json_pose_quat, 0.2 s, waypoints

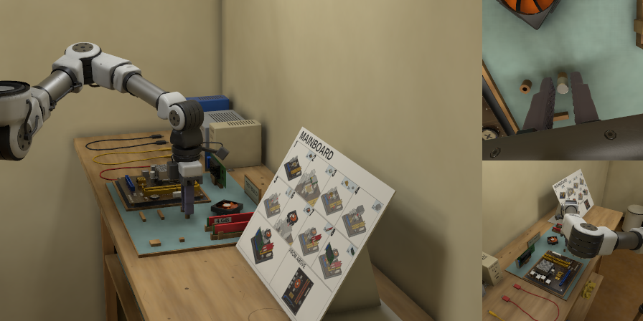R 643 -24 37, 0 0 -100, 0 -100 0, 19. Camera 227 -1751 728, 29 91 -31, 95 -30 0
{"arm": {"position": [0.643, -0.024, 0.037], "rotation": [0.000, 1.000, 0.001, -0.001], "gripper": 0.019}}

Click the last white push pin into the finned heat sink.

{"arm": {"gripper": 0.000}}
